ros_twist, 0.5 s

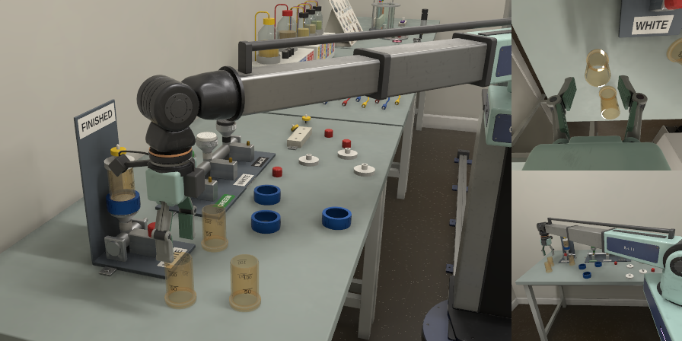R 818 -605 107, 0 0 -100, -100 1 0, 65. Base. Camera 1538 -229 560, -88 -30 -38, -32 95 0

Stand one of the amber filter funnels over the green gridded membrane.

twist: {linear: {x: 0.000, y: 0.000, z: -0.063}, angular: {x: 0.00, y: 0.00, z: 0.00}}
gripper: {position: 0.065}
cmd_vel: {linear: {x: 0.000, y: 0.000}, angular: {z: 0.000}}
